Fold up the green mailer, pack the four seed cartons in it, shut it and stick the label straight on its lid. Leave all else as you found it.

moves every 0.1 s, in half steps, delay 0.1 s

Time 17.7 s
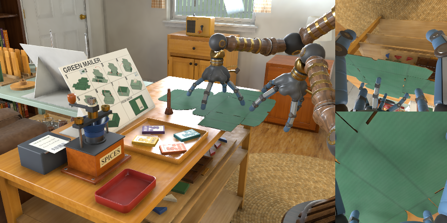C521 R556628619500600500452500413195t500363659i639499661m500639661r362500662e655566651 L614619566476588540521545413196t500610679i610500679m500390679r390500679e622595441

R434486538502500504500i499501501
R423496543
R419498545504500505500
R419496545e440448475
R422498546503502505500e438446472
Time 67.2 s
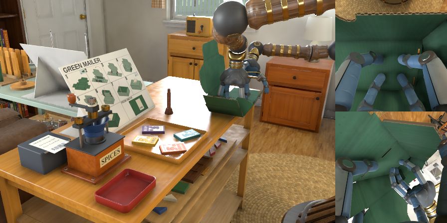C521 R591617633463554425477416451123t500448679i623501672m500590679r387497677e719576664 L575628597500600500531500405051t500536679i535499679m500465679r464500679e549524502

R496502500499500498500t500502499i494499504
R499502498i491499505 Lt500500501i503501502m501495502r498503501
Ri490498505 Li503501502m501495502
Rt500498501i490498504
Li503502502
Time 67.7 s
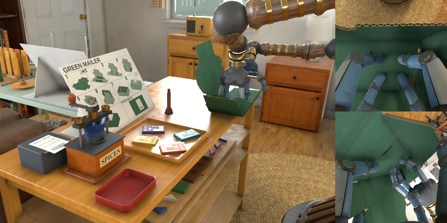C521 R590617633464554424476416452121t500450678i619500675m500590679r388497677e717575665 L575628597500600500531500405051t500536680i535499679m500465679r464500679e548524502

Lt500499500r499503501
hold
Lr499502501
Rt500502499i492500503r507503502 Li502503501
Ri490500503r509503502 Lt500499499
Ri490499503 Lm502496501
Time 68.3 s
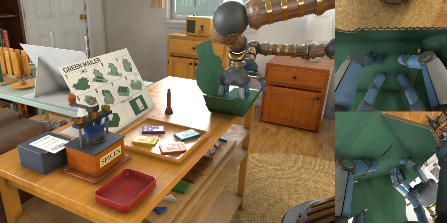C521 R590617633464554424475416452122t500448678i615501676m500590679r390498678e717575665 L575628597500600500532500405051t500535679i535499679m500465679r464500679e548524502

Rr504502501 Lr500502500
Ri494497502r501502501 Lt500499500
Rr501503501 Lr500501501
Lm501496502
Lm501497502
hold
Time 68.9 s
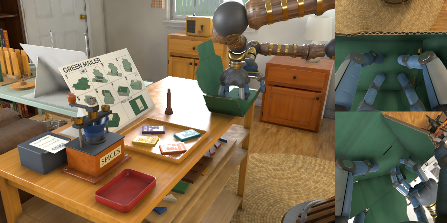C521 R590617633463554424475416452121t500450678i610501677m500590679r393500679e718576665 L575628597499600500532500405050t500535679i536500679m501465679r464501679e548524502

Lm500497502r501500501
Li501502501
Lm500497501
hold
Rt500499500i490499502r508500501
Ri487499503
Li500503501r501499500
Ri493498502r503501501 Lm499498501
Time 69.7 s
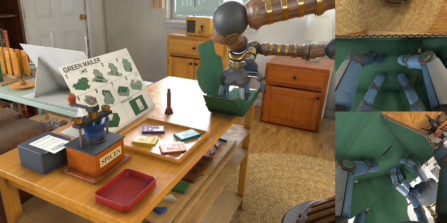C521 R590617633463554424475416452122t500449678i603501678m500590679r398500679e718576665 L575628597499600500532500405050t500534679i536500679m501465679r465501679e548524502

Ri495497501r502503501
Rt500500501i495497501 Lr502499500
Rt500499501i494497501
hold
Lt500501500r502498500
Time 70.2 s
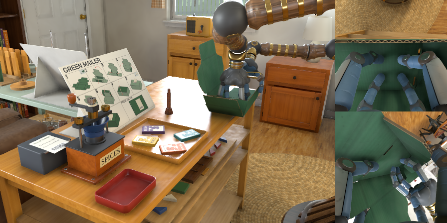C521 R590617633463554424475416452123t500448679i599499679m500590679r398501679e718576665 L575628597500600500532500405050t500534679i535500679m501465679r464501679e548524502

Li499503501m499499501
hold
Lr502498500
Lt500500501
Ri491502501r508499501 Li500502501
Ri490502501
Lr500499501
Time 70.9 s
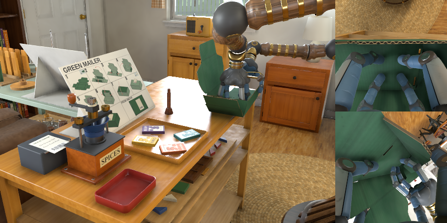C521 R590617633463554425476416452123t500448679i596499679m500590679r400500679e718576664 L575628597500600501532501405050t500534679i535500679m500465679r466499679e548524502

Rr505500501
Ri496500501r504501501
Lr499500501
Lt500501501
Lm499499501
hold
Lm500500501r498500501
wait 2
Ri493500499r508500500
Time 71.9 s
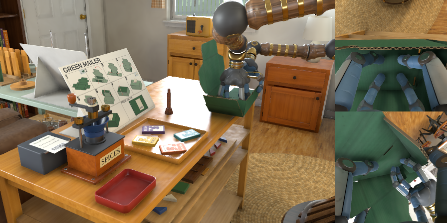C521 R590617633463554424476416451123t500448679i593500680m500590679r403500680e718576665 L575628597500600500532500405050t500534679i535500679m500465679r466500679e548524502

Lr497500501
Lt500502500r497501500
hold
Rr505500500
Lt500501501r497500501
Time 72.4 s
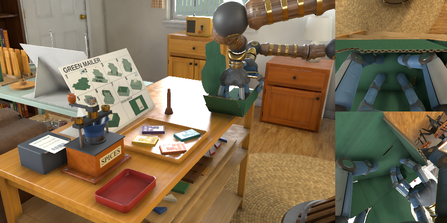C521 R590617633463554425476416451123t500448679i590500678m500590679r407500679e718576664 L575628597500600501532501405050t500535678i534501679m500465679r465500678e548524502

Lm500499500
hold
hold
Ri491499501r511499500
Ri486499501r514499501 Li501502501
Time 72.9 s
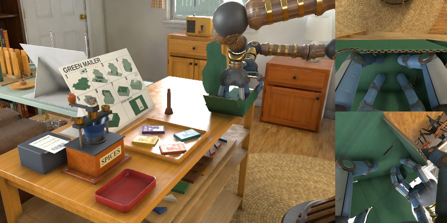C521 R590617633463554425476416451123t500448679i590500678m500590679r409500679e718576664 L575628597500600500531500405050t500534679i534500679m500465679r465500678e548524502

Ri483499501r516499501 Lm501500501
Ri483499501r517499501 Lr498501502
Ri484499500r516498500 Lm501501501
Rr512498500
hold
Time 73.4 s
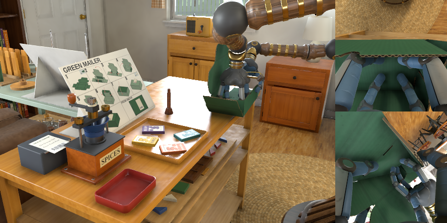C521 R590617633463554424476416451123t500448679i585500679m500590679r418500679e718576664 L575628597500600501532501405050t500535679i535500679m500465679r465500679e548524502

hold
Lt500502501
Li501501500
Lr497501501
Lm501500500
Ri504500500r497500500
Ri506500500r494500500 Lt500502502i501500501
Ri507500500r493500500
Ri505500500r495499500 Lt500502502r497501502
Ri498499501r501499501
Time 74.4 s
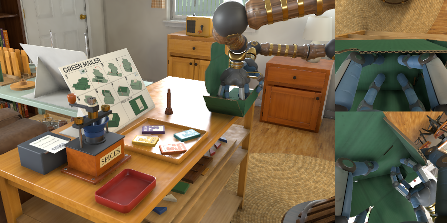C521 R590617633463554424476416451123t500448679i593500679m500590679r409500679e718576665 L575628597500600500532500405050t500534679i535500679m500465679r465500679e549524502

Ri491499501r508499501
hold
hold
Lm501501500
Li502501501
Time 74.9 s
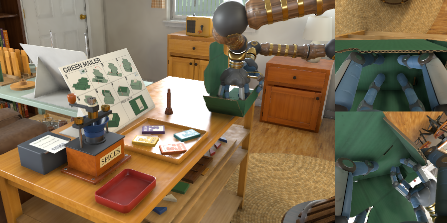C521 R590617633463554424476416451123t500448679i590500679m500590679r411500679e718576665 L575628597500600500532500405050t500534679i535500679m500465679r465500679e549524502

Lt500503501
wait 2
R501502497 Lm501501500
R503504496
R503510496
R503516496 L501514493m501501501r496501501
L500478496
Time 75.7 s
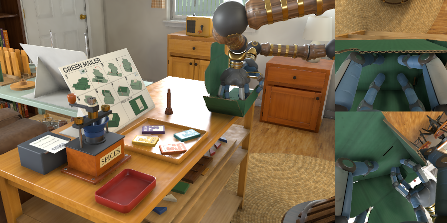C521 R590618633463554425476416451122t500448679i588500679m500590679r411501679e718576664 L575628597500600500532500405049t500534679i535500679m500466679r465500679e549524502

R500508496i498500500r507499500 L498436496e489462492
R500504496t500495501i496499500r510498500 L498404501502498499500t500499500i500499500m499500500r501500500e486442493
Rt500493501i495499499r511498500 L499396498t500498499i499499499m499499499r503499499e488442493
Rt500491501i493499499r513497500 L491400486503498496500e487452468
Rt500490502i492498500r513497501 L483408473508500494500e485450441
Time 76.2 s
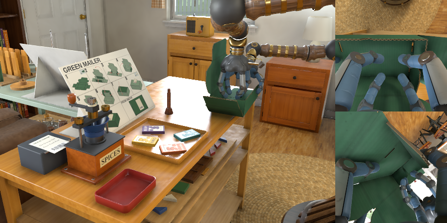C521 R590619633463554425476416451120t500451678i588500678m500590679r415500679e718576664 L575607597500600501533501405050t500535679i535500679m500466679r464500679e545511498

Rt500489502i491499501 L473434447518500491500e485456394
L464458424525500488500e494484357
L460476411528500485500e508514330
L460486411528500485500e523530330
L461490412528500485500
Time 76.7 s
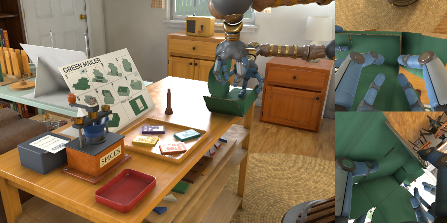C521 R590619633463555425476416451122t500449678i586499679m500590679r417498679e718576664 L566593580510597521534516407050t500535679i535500679m500465679r465500679e546508459

L462490414528500485500
L459494413529500486500e565548352
L460504411531500485500e578558366
L461516412532500483500e588574381
L466534423532500483500e590588409
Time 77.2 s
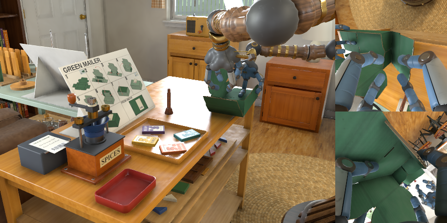C521 R590619633463554425476416451122t500449678i586499679m500590679r417498679e718576664 L556591557522585547537537415050t500535679i535500679m500465679r465500679e565523420

L471554439531500485500e585596437
L477570451527500487500e577598466
L480578458525500488500e570596485
L484578461525500488500e563588497
L486574465524500489500e554578507
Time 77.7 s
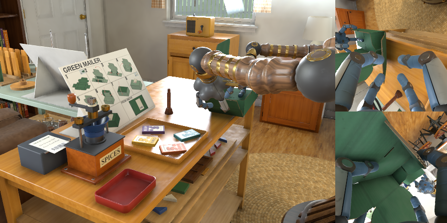C521 R590619633463555425476416451122t500449678i586499679m500590679r417498679e718576664 L549607543533565568543553428050t500535679i535500679m500465679r465500679e587549410

L492548479514500493500
hold
L502502499
hold
hold
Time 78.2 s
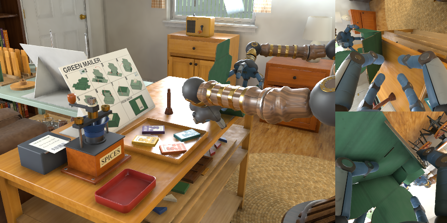C521 R590619633463555425476416451122t500449678i585499679m500590679r417498679e718576664 L547614539536557574546558433050t500535679i535500679m500465679r465500679e591556411

hold
L500500500
hold
hold
L502502499
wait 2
Rt500499502i505500500r491500500
Ri507500500r489500500
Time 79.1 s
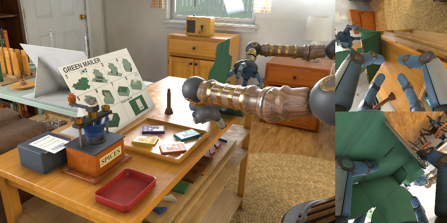C521 R590619633463555425476416451122t500449678i585499679m500590679r417498679e718576664 L547614539536558574546558432050t500535679i535500679m500465679r465500679e591556411

Rt500499503i508500500r488500499
Rt500496503r492500499
Rt500493502i496498500r501499499
Rt500490501i489498501r509499501
hold
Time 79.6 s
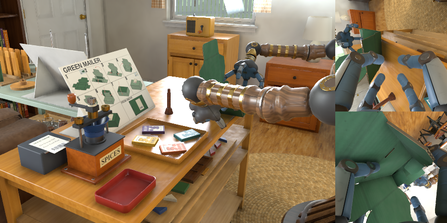C521 R590619633463555425476416451119t500452679i594499678m500590679r404498678e718576664 L547614539536558573546558432050t500535679i535500679m500465679r465500679e591556411

hold
Rt500496499i494501500r510501501
Ri493501500r513502502
Rt500496498i492502500r517503502
Ri491501501r517502502
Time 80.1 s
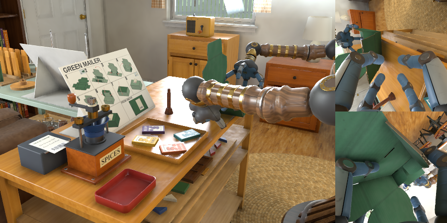C521 R590619633463555425476416451120t500451677i588499678m500590679r411499679e718576664 L547614539536558574546558432050t500535679i535500679m500465679r465500679e591556411

Rt500494501r515501502
Rt500494503i492499502r510499501
hold
hold
Rt500497503i511500499r489500499
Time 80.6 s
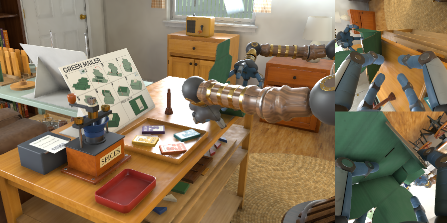C521 R590619633463555425476416451121t500450677i586499679m500590679r417499680e718576664 L547614539536558573546558432050t500535679i535500679m500465679r465500679e591556411

Ri514500498r486501499
Rt500496504i517501497r484501498
Rt500493503i514501497r487501497
Rt500490503r491500499
Rt500487501i500500501r497500501
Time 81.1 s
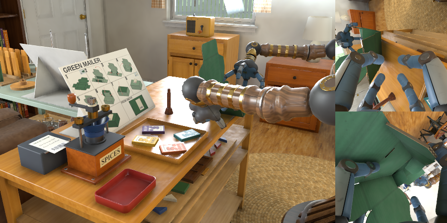C521 R590619633463555425476416451119t500451680i607500676m500590679r396500678e718576664 L547614539536558573546558432050t500535679i535500679m500465679r465500679e591556411

hold
hold
hold
hold
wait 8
R501500497
